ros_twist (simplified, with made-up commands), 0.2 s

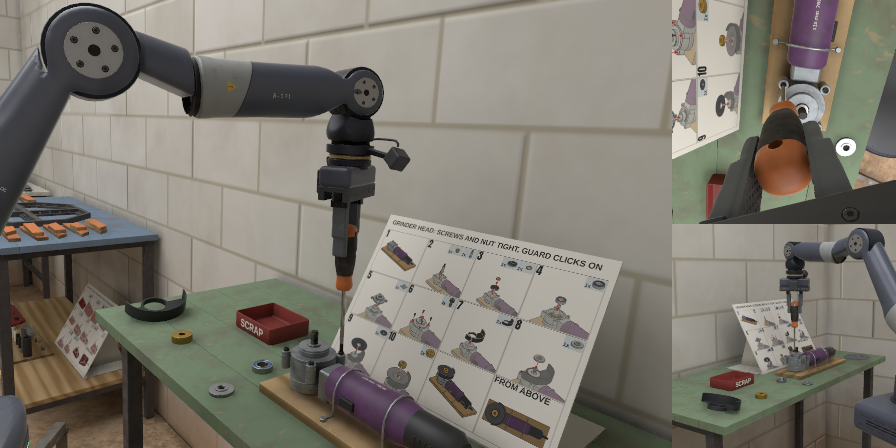R 609 86 248, 1 0 -100, -67 -74 -1, 31. Camera 348 -617 411, 32 93 -17, 95 -32 6

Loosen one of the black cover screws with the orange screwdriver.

twist: {linear: {x: 0.000, y: 0.000, z: 0.032}, angular: {x: -0.01, y: 0.02, z: 0.58}}
gripper: {position: 0.000}
